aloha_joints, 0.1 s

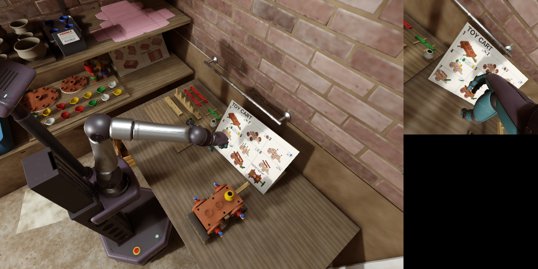R joints 19 14 -12 90 30 45 -46, 550 -196 992, 3 -2 -100, 100 1 3, 45, tips 15 17 125, 24 76 125, 6 77 125, -10 41 66, -22 39 60. Torso joints 524. Base. Camera 169 -610 1865, 34 48 -81, 81 -58 -1
[0.331, 0.245, -0.216, 1.569, 0.518, 0.782, -0.808, 0.47, 0.015, 0.017, 0.125, 0.024, 0.076, 0.125, 0.006, 0.077, 0.125, -0.010, 0.041, 0.066, -0.022, 0.039, 0.060, 0.524, 0.000, 0.000, 0.000]

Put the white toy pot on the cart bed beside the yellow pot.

[0.191, 0.249, -0.199, 1.590, 0.414, 0.699, -0.617, 0.46, 0.015, 0.016, 0.125, 0.024, 0.076, 0.125, 0.006, 0.076, 0.126, -0.010, 0.040, 0.066, -0.021, 0.039, 0.060, 0.524, 0.000, 0.000, 0.000]
